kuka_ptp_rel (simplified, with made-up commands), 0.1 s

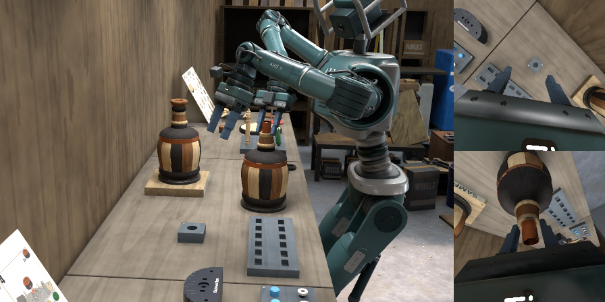R joints 125 10 -107 124 -87 48 55, 308 86 250, 21 37 -90, -87 49 0, 42. L joints 123 76 -104 119 82 -94 -109, 432 379 314, 36 21 -91, 51 -86 0, 71. Torso joints 413. Base. Camera 314 1689 634, 7 -96 -27, -100 -8 2

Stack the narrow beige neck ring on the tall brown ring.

R: PTP_REL {A1 0.03, A2 -0.02, A3 0.00, A4 0.04, A5 -0.05, A6 0.01, A7 0.03}
R: GRIP(56.6)
